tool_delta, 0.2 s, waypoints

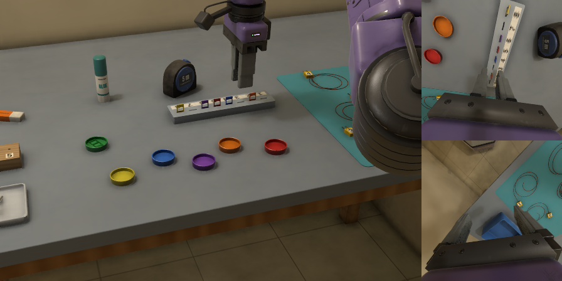R 551 397 885, 0 100 0, -96 0 28, 94. L 59 464 984, -2 100 3, -35 -4 94, 22. Camera 537, 0 52 85, 100 0 0

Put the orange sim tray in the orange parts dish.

R500500500 L470504508504499503500
